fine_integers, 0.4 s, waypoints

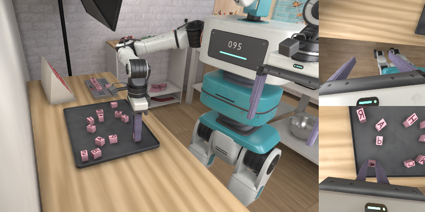R 404 -176 35, 0 0 -100, -40 -91 0, 27. L 290 241 255, 0 0 -100, 4 -100 0, 128. Base. Camera 810 375 530, -60 -64 -48, -75 66 6
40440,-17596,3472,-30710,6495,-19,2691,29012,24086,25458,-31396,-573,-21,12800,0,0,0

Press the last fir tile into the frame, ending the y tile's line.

40017,-19669,7293,-30981,5108,63,0,29002,24093,25461,-31399,-573,-24,12800,-3,0,0
